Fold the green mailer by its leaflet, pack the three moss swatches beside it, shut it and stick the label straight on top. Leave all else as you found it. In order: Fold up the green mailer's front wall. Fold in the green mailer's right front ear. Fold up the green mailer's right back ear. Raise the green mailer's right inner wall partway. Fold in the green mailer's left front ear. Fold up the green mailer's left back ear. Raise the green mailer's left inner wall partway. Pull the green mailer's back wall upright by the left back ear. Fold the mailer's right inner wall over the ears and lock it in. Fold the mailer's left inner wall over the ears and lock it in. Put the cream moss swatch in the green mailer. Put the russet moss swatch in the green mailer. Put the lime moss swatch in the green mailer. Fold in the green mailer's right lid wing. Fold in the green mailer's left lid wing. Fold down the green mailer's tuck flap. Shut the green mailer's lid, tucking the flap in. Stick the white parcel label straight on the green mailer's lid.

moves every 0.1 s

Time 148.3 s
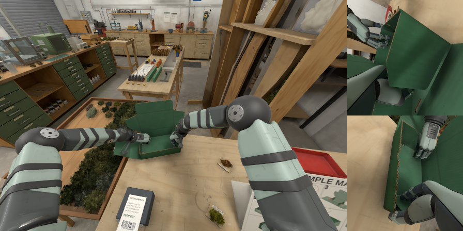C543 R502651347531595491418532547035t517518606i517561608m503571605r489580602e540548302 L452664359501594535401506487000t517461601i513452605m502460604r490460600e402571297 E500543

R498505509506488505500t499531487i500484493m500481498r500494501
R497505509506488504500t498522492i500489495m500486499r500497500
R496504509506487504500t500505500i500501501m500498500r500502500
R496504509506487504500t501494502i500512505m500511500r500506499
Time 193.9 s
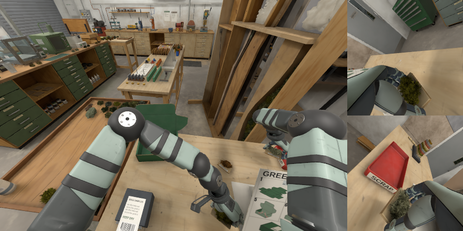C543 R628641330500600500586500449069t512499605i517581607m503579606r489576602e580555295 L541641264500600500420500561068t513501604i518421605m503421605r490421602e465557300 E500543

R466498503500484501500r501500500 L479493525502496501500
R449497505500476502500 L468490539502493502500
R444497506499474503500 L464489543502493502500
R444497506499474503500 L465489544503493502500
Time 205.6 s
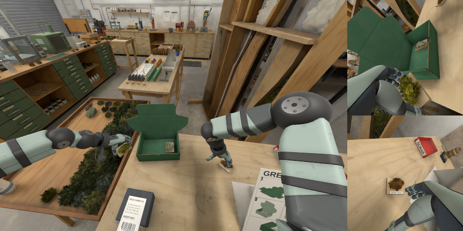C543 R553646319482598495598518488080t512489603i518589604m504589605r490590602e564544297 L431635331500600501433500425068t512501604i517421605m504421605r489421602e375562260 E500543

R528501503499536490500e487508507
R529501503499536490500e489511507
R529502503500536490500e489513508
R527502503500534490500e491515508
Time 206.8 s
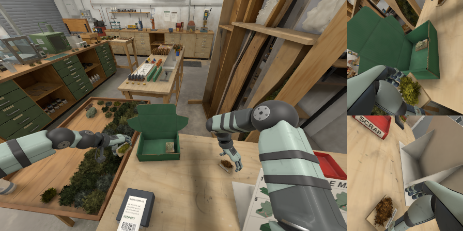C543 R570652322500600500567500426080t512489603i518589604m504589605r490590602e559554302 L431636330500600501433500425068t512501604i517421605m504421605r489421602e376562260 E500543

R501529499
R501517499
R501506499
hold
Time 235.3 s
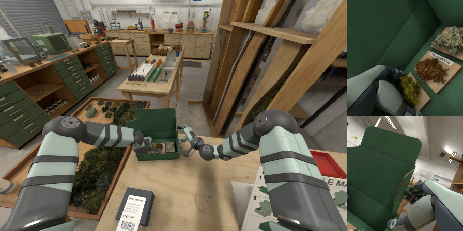C543 R500634353441568544491441580058t512505605i515577605m503574605r490574602e563562305 L459664350499600503505503400081t512510602i518410604m503410605r489410603e418566304 E500543

R459501498510500492500t500495500i503502501m500505500r500505500
R460500504507501493500i503503500
R472499510504500496500 Lm502501501
R486499513i502503500
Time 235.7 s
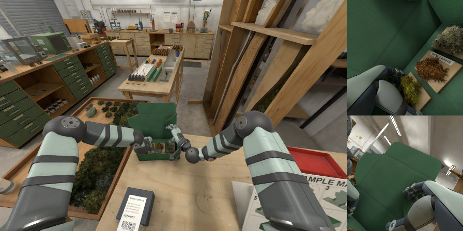C543 R487634354447568552486433573065t512500605i519578606m503579605r490579602e554565307 L460664350499600503505503400081t513510602i518410604m504410605r489410603e419566304 E500543

R493500514
R494500514i499500500
R494500514
R495500511t500501500i498500500m500498500r500499500
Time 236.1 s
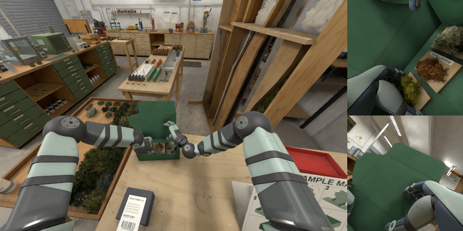C543 R484634359447567552486433573066t512500605i519579606m503579605r490577602e553565307 L460664350499600503505503400081t513510602i518410604m504410605r489410603e418566304 E500543

R502500498499500501500t500502500i499497500
R511501483497499502500t500503500i499499500m500499500 Lm501501501
R517502475496499503500t500508500i500496500m500498500
R517502472496498504500t500508500i500497500m500498500r500498500
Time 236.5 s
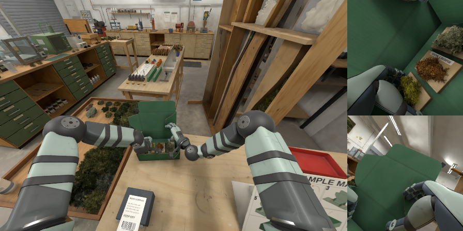C543 R487634354445568549487435575061t513504605i518577606m503577605r490577602e555564307 L460664350499600503505503400081t513510602i518410604m504410605r489410603e419566304 E500543

R515501467493499506500t500510500i500494500m500496500 Lt500496501
R512500464490499507500t501509500i500493500m500495500
R507500476493499505500t500495500i500500499m500499500
R502500491 Lm501501501
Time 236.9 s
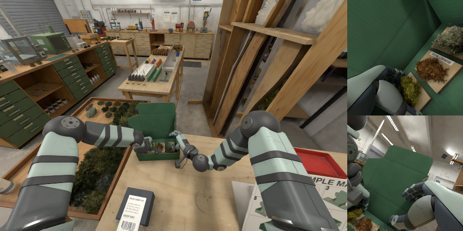C543 R492633341439568541491442581047t513512605i518571606m503572605r490575602e558564306 L460664350499600503505503400081t513511602i518410604m503410605r489410603e418566304 E500543

R500501499i500503500m500502500
hold
hold
hold
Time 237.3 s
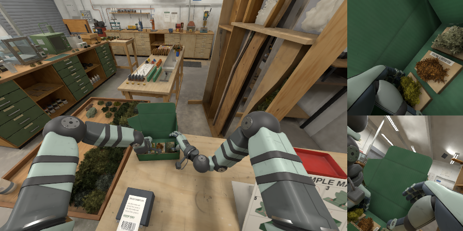C543 R493633340439568541491442581056t512505605i518574605m503574605r490575602e558565306 L460664350499600502505502400081t513511602i518410604m503410605r489410603e418566304 E500543

hold
Lt500496500
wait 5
Lt500495501
Lm501502502
hold
hold
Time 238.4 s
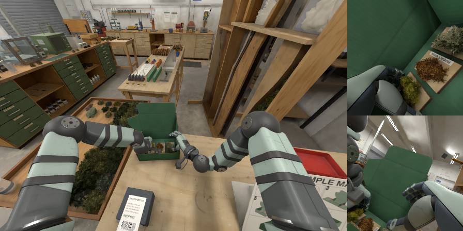C543 R492633340439568541491442581057t512505605i518574606m503574605r490575602e558565306 L460664350499600502505502400081t513510602i518410604m503410605r489410603e418566304 E500543

hold
hold
hold
hold
hold
hold
hold
hold
hold
hold
Lm502503501
hold
hold
Lm502503502
hold
hold
hold
hold
hold
Lm501503502
hold
hold
hold
hold
Lm501504501
hold
hold
hold
Lm502504502
hold
hold
hold
hold
hold
hold
hold
hold
hold
hold
hold
hold
hold
hold
hold
hold
hold
Lm501505502
hold
hold
hold
hold
hold
hold
Lt501495501
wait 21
Lm502505503
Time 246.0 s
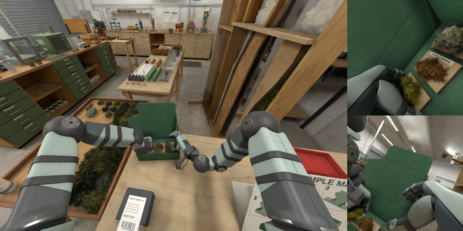C543 R492633340439568541491442581057t512505605i518574606m503574605r490575602e558565306 L460664350499600503505503400081t513511602i518410604m503410605r489410603e418566304 E500543

hold
hold
L499491497496500499500
L499471496495501499500m501504501
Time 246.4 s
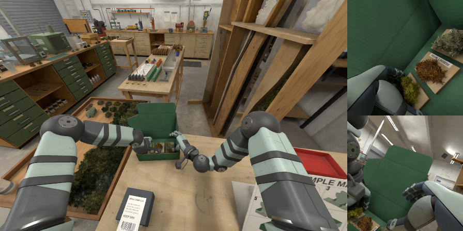C543 R493634340439568541491443581057t512505605i518574606m503574605r490575602e558565305 L460661349500600500505500400081t514507603i518410604m505414608r489410603e418565302 E500543

L501454496497501499500t500501501m500501499
R499497496500501500500t500498500i500503500m500502500r500502500 L501450490498500499500t499504501m499497498
R494493490497502497500t500494500i500506500m500506500r500506500 L497455483t499504500m499496498e487474485
R488490487494502494500t500491500i500509500m500509500r500509500 L492464481499500499500t499493501i500502501m499499499r500501500
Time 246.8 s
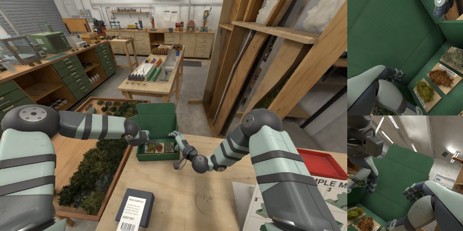C543 R490632338441570540491445583064t512501605i518578606m503578605r490579603e557562304 L459642344500600498504498400081t513510603i518410604m504412606r489410603e413551296 E500543

R487489487494502493500t500489499i500509500m500511500r500509500 L484476484500500495500t500488501i500505501m499504499r500505500
R489491489495502493500t500490498i500508499m500510500r500508500 L480485488501500491500t500488501i500508501m499508500r500508500
R492493491495502494500i500505499r500507500 L478490490501499489500i500510500m500510500r500510500
R493493491495502494500i500503499e518497496 L477491492502499489500t500495500i500510500m500510500r500510500
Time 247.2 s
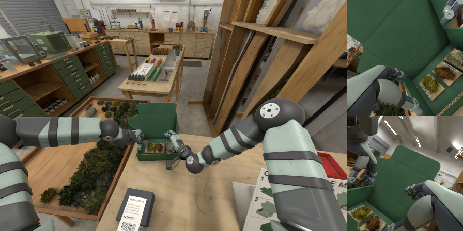C543 R487629334449578535489453587080t512490603i518588605m503589605r489589603e561550301 L451636340513599499505498400063t513497607i518421605m503421605r490420603e399549286 E500543

R494493491495502495500e511502499 L476493492502500489500i500510500m500511500r500511500
R494493492496502494500e500504501 L475494493502500489500t500498498i500506500m500507500r500510500
R493492493496502494500e489503503 L471494493501500489500i500505500m500505500r500504500
R491491496495503493500 L463493494502499486500t500496500i500504500m500504500r500503500
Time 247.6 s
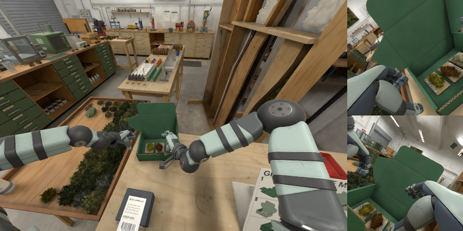C543 R483625331456584531487459591080t512489603i518589604m503589605r490590603e561551301 L440633337529596501505500400052t513494604i518430605m503430605r490430603e382557270 E500543

R489493502492504490500 L457492495503499482500t500495500
R490498511489506486500 L455494497503499476500i500502500m500501500
R493504518486507483500 L457496501503499472500t499500500
R499511522485507482500 L464498507504498471500t500499500m500501500
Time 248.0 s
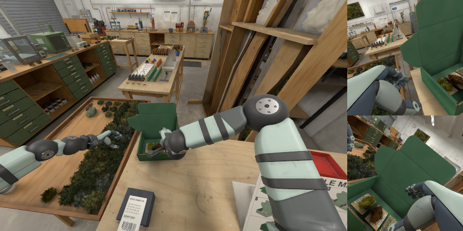C543 R480626336476595519489478597080t512489603i518589604m503589605r490590603e550548301 L423630338561579506507502400046t512490604i518432605m503432605r490431603e371573248 E500543

R505516523485507483500 L473498512504498475500m500501500
R508522522485507483500 L487497518503499484500
R508526520487506486500 L500495524502500491500
R506530518493503492500e483524506 L509495528501500495500
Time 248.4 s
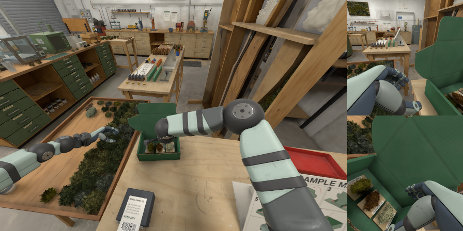C543 R483636345499600500495500600080t512489603i518589604m503589605r490590603e539551301 L419628347577563509508504400045t513489604i518432605m503432605r490431603e371574250 E500543

R505533517e491528508 L512496530500499496500
R503538513e493531508 L513497530
R502540508 L511498530
R501543502e493535506 L508500530501500500500
